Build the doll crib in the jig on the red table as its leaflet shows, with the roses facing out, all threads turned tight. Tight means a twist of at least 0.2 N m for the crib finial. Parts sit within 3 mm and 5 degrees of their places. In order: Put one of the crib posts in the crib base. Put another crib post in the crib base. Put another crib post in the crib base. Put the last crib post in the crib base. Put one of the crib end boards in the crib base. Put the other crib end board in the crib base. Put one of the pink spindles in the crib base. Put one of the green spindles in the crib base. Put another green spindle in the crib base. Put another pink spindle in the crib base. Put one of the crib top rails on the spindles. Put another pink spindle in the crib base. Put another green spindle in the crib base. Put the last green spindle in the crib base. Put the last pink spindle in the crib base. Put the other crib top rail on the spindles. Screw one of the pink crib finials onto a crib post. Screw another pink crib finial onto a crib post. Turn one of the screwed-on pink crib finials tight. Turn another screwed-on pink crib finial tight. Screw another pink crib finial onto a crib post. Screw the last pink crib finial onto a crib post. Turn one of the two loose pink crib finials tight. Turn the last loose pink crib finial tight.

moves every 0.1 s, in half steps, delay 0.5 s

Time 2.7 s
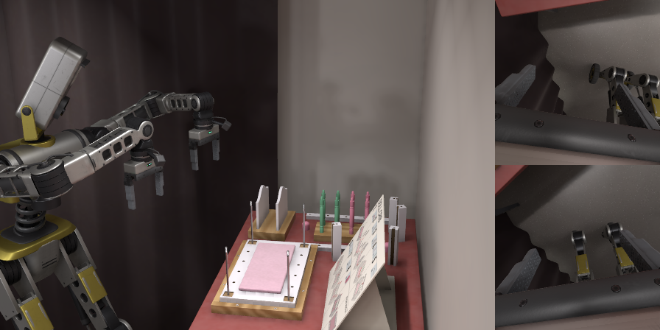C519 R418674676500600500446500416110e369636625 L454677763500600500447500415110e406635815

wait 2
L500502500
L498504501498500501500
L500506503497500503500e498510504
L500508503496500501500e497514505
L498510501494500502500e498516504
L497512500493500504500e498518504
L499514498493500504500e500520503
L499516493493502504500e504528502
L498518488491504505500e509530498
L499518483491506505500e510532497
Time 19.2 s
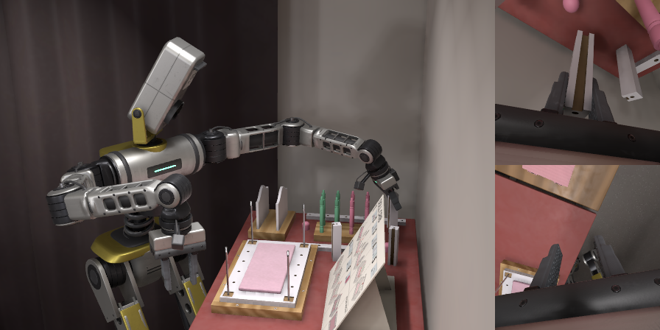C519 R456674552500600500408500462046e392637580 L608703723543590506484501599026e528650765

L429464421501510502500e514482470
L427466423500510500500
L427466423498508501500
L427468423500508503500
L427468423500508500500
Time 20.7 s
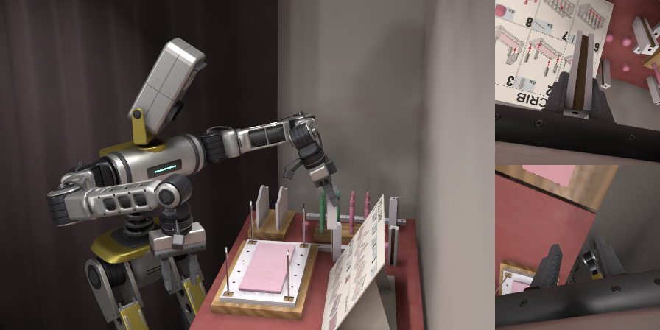C519 R456674552500600500408500462046e392637581 L551674662543590496507500600026e537638731

L429498424499508498500e469476419
L446512441499508498500e471478441
L465524461e482490463
L483528483e493504482
L495526494
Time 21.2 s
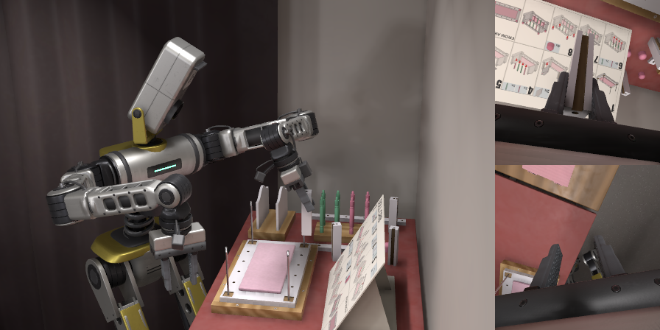C519 R456674552500600500408500462046e392636580 L531669640543590493515500599026e532630708

L500516500
hold
hold
hold
L503502500
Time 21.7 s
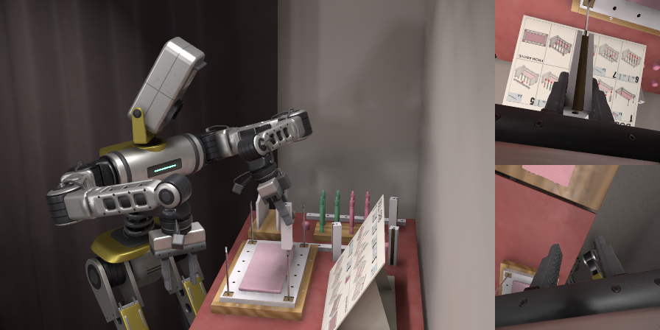C519 R456674552500600500408500462046e392637580 L520674629543590491519501598026e528628698

L504502502
L505504503
L504506502
L503510500
L501518502
L501536502
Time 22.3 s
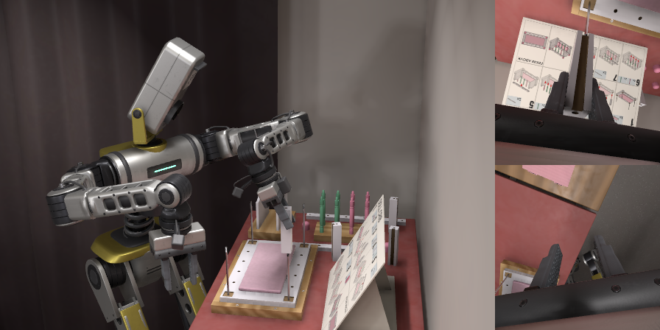C519 R456674552500600500408500462046e392637580 L520675629543590491519501598026e528628699

L503562500
L504600499
L504632499
L502618499e509552495
L498606501e505546493
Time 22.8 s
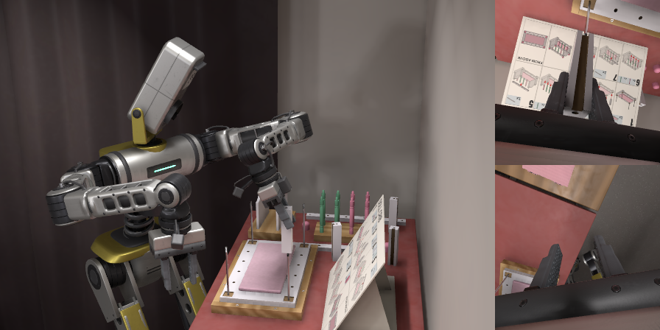C519 R456674553500600500408500462046e392637580 L520675629544589490519502598026e529629699

L500588500e502538493
L500568500
L499540498
L498524501
L498512501
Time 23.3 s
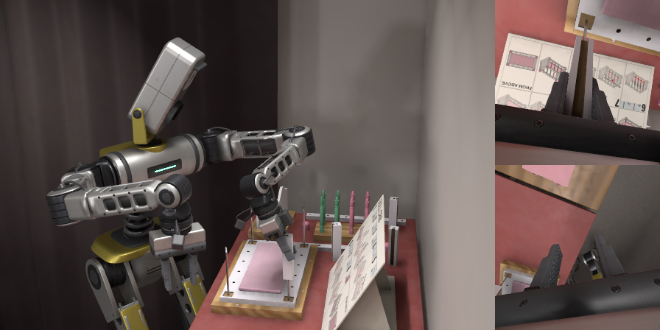C519 R456674553500600500408500462046e392636580 L521703629543590491519501598026e531642697

L498504501500502500500
hold
L499498498
hold
L499498498500500500512
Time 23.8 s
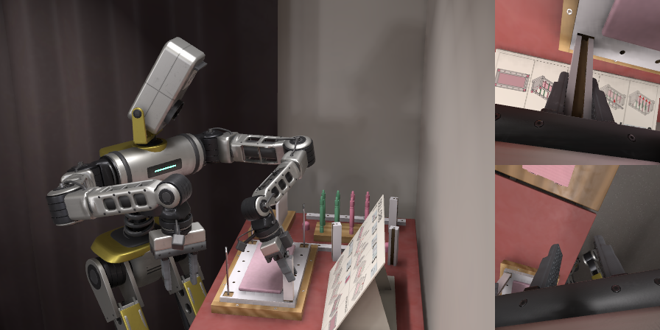C519 R456674552500600500408500462046e392636580 L521714629543590491519501598026e531647696

hold
hold
L501500502
L501498502
L500484500
L500464500500500500508
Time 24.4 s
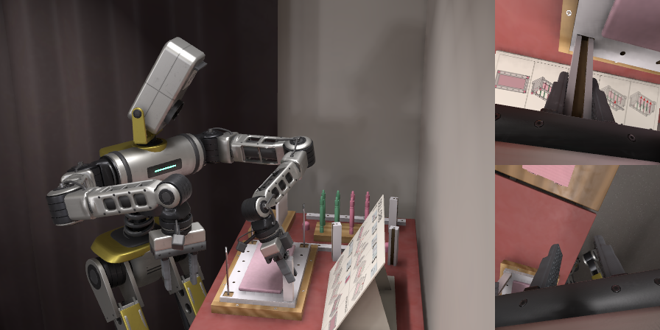C519 R456674552500600500408500462046e392636580 L521714629542590491520501598038e531647696

L500436500
L501412502
L502404512
L503414526
L510448559501502502500
L518484590503504503500e526486590
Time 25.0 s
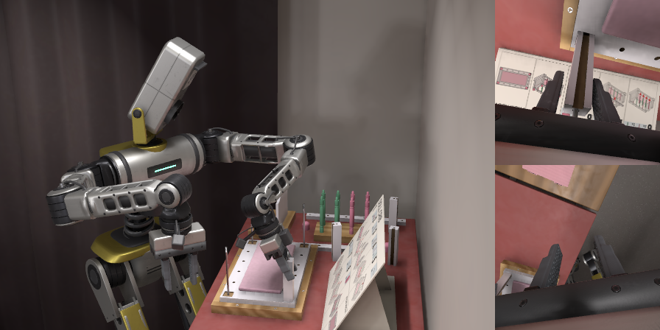C519 R456674552500600500408500462046e392636580 L521709629542590491520501598046e531643697

L526506606504504505500
L530510605502504506500
L536512603502506506500
L544514599504506505500
L551516595504504505500
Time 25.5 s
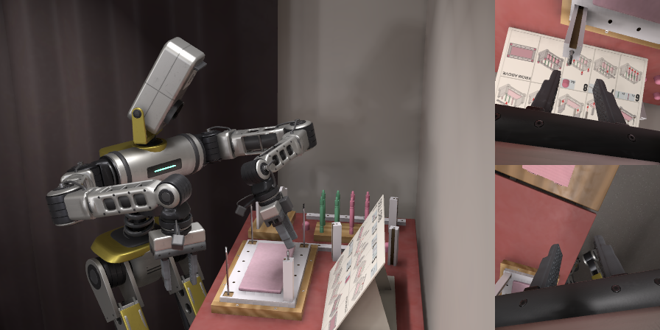C519 R456674552500600500408500462046e392637580 L522689638542590490521501598046e534635710

L557518590502504506500
L567518583502506506500
L574518576504506505500
L583518568504506505500
L589518559502506506500
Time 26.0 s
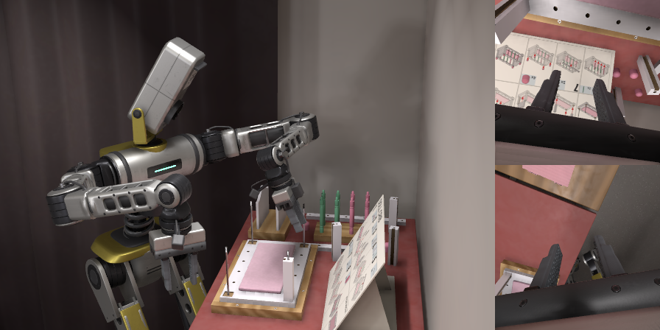C519 R456674552500600500408500462046e392637580 L532692666537592490526500597046e536641742

L595518548502506506500
L599518540502506506500
L603518529501506504500
L603518520503506503500e510494478
L604518512503506503500e521488459
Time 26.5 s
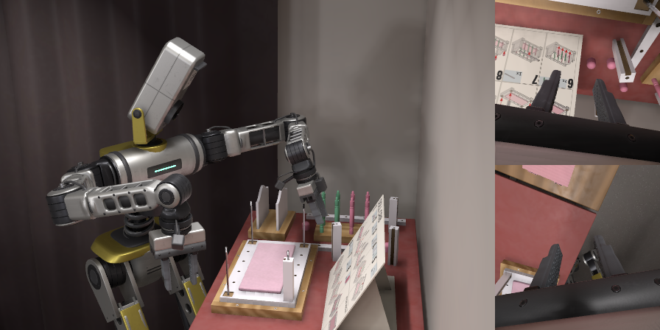C519 R456674552500600500408500462046e392637580 L551697686531594490531500595046e528647765

L606516505501506504500
L605516498501506504500
L597514492501506502500
L573510491500504500500
L546506493500502500500
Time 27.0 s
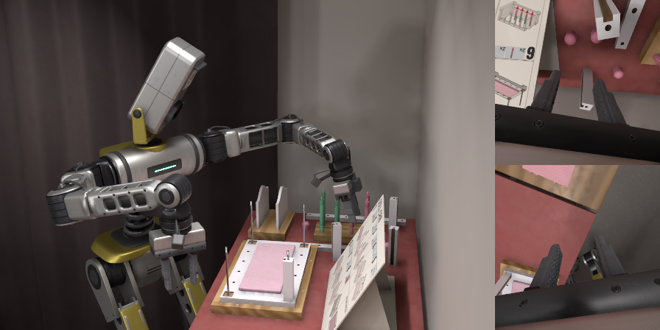C519 R456674552500600500408500462046e392636580 L578702695526596490536500593046e529647762

L523502494
hold
hold
hold
L500514497500498500500
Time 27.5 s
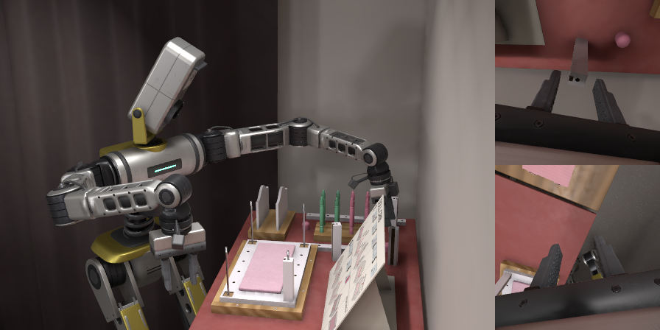C519 R456674552500600500408500462046e392636580 L602706695522597489540501592046e535647747

L503530495
L502554496
L500568497
L500562500
L500544500
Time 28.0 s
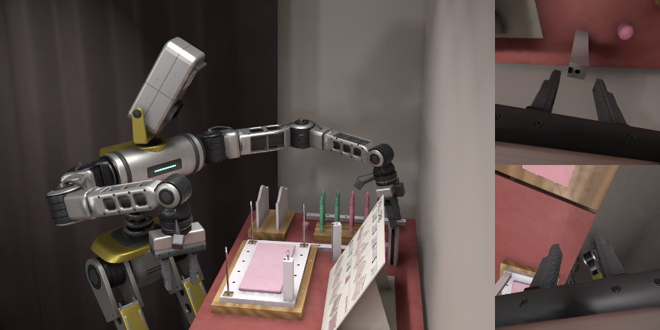C519 R456674552500600500408500462046e392636580 L604706695522597489540501591046e536647745

L500522500
hold
hold
L500500500500500500460
L500500500500500500460
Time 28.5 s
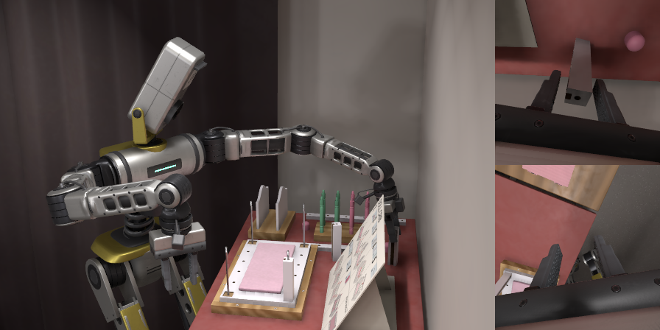C519 R456674552500600500408500462046e392636580 L604720694522597490540501592046e536652743

L500500500500500500460
L499500498500500500490
L499496498500500500490
L498482501500500500490
L496464501500498500500
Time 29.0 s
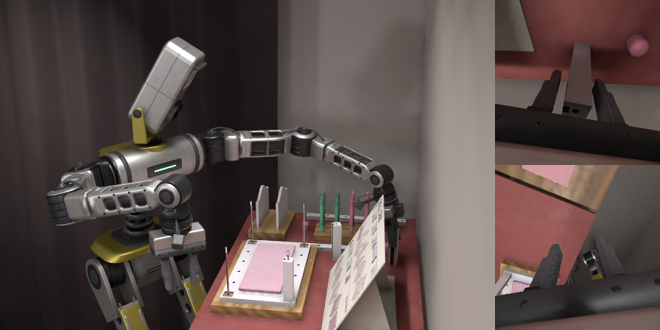C519 R456674552500600500408500462046e392636580 L604722694522597490540501592026e536653743

Re500502500 L476440502500490503500e495470525
L452424501500482503500
L428424501501476504500
L413432499500472506500
L405442499500468506500
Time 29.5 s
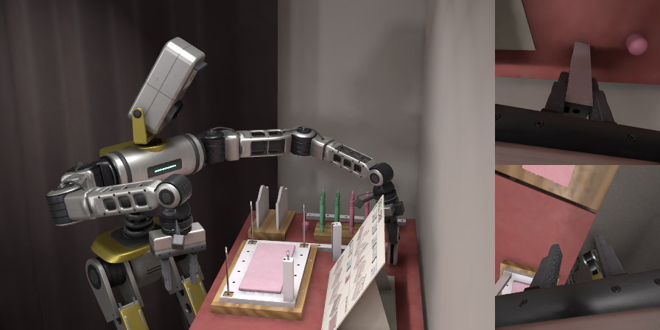C519 R456674552500600500408500462046e392636580 L604718694522597490539501592026e536652744

L400448495501464507500
L396452491501464507500
L396458488500462506500
L395462484500462506500
L397464480501462507500
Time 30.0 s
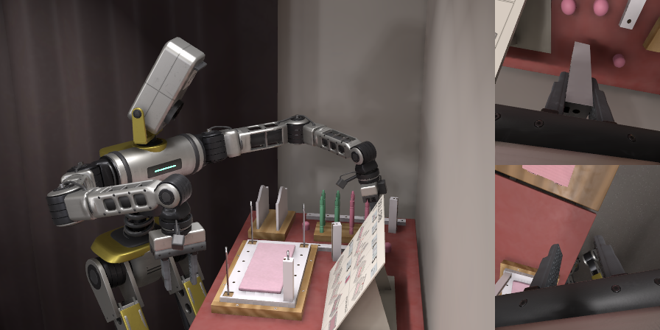C519 R456674552500600500408500462046e392637580 L585700694521598494518502598026e532646756

L399466475501462507500e506478482
L399468473501462504500
L399470470503462503500
L401474466503462503500
L404474460503460503500
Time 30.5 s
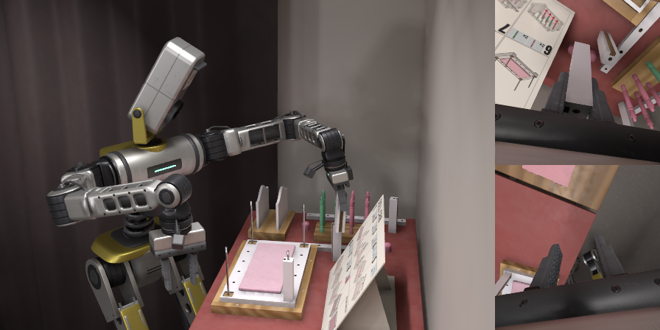C519 R456674552500600500408500462046e392637580 L557689690517598501484502599026e531644759

L404476457501460502500
L406478453501462502500e507458421
L408478449501462502500
L408478446501462502500
L411482444503462500500
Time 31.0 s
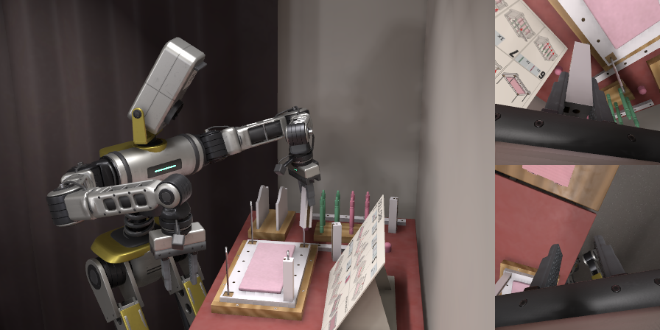C519 R456674552500600500408500462046e392637580 L531681681514599508451500587026e534637748

L414482441503462500500e477458401
L416484437503462500500e469460401
L418486433503462497500e461464400
L418488430503462497500e453470401
L421490428503464497500e447476406
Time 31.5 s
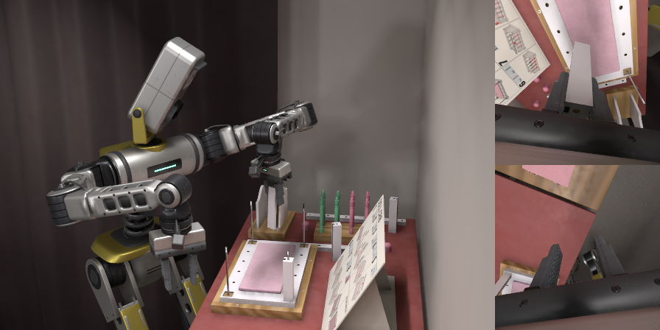C519 R456674552500600500408500462046e392637580 L507675668511598514424499565026e534626724

L427494428503466497500e444484411
L443504441503472497500e453492432
L461514460502480499500
L483520480
L495522494
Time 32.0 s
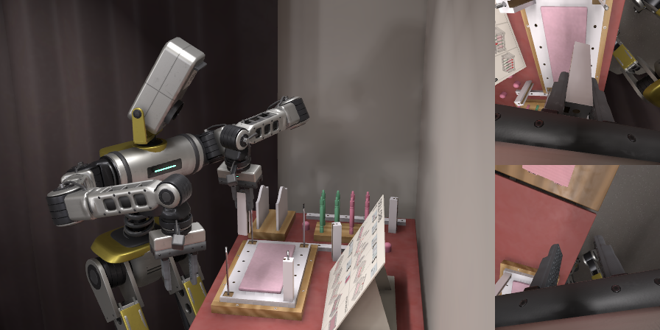C519 R456674552500600500408500462046e392637580 L485671649507598521406499535026e523617697

L500516500
hold
hold
hold
L503496500
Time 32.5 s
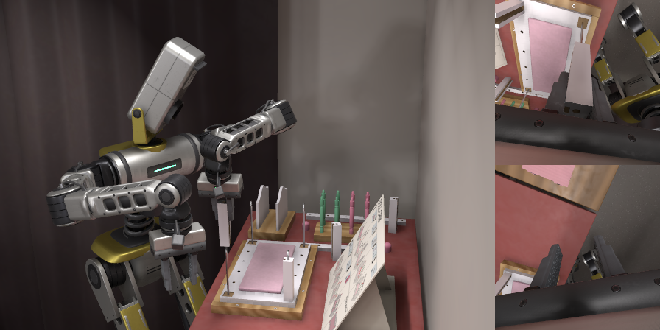C519 R456674552500600500408500462046e392637580 L476675640505597524402500520026e516617685

hold
L501500502
L500512500
L500530500
L500550500
L501576502
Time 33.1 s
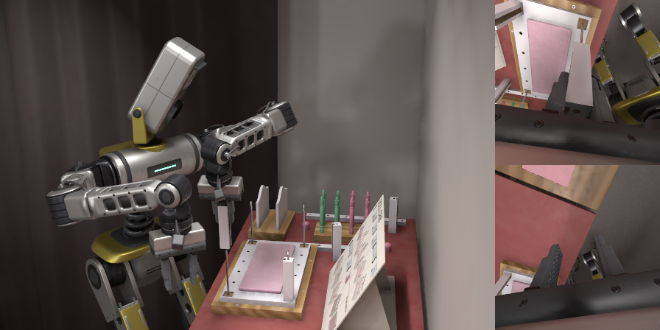C519 R456674552500600500408500462046e392637580 L477675640505597523402500520026e516618686

L500598500e507542484
L500608500e503542482
L500604500
L500584500
L500562500
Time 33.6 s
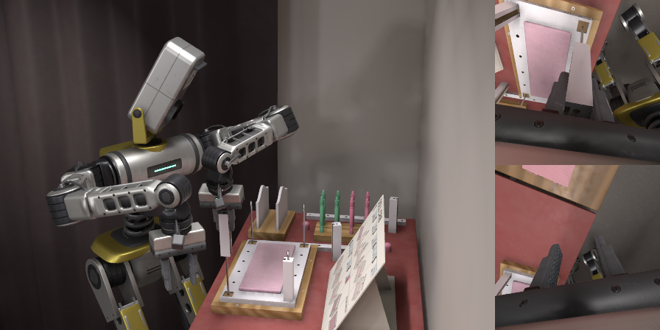C519 R456674552500600500408500462046e392637580 L477686640505597524402500520026e517623684

L500540500
L500524500
L501510502
hold
hold
